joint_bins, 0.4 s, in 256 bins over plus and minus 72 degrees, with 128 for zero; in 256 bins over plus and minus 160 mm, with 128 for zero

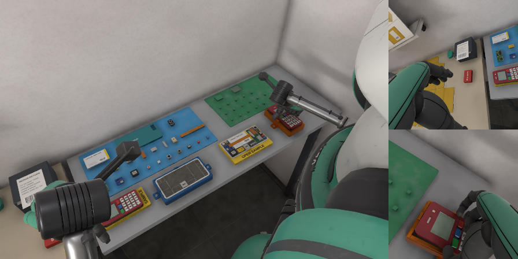R joints -19 18 13 110 -15 -96 109, 271 -472 30, 14 -6 -99, -42 -91 -1, 36, tips 15 12 109, 16 81 110, 7 45 63, -10 43 56, -22 42 52. L joints 19 52 0 134 49 -99 34, 413 278 340, 0 0 -100, -100 0 0, 96, tips 15 12 123, 21 -106 124, 4 -106 125, -12 -107 122, -28 -104 102. Torso joints 342. Base. Camera 116 328 812, 39 -53 -75, -83 -55 -3

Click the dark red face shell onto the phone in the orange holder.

128 128 129 130 128 126 127 54 128 126 128 128 130 129 128 127 130 128 127 130 128 127 129 128 128 129 128 128 128 128 255 128 128 128 128 128 128 128 128 128 128 128 128 128 128 128 128 128 128 128
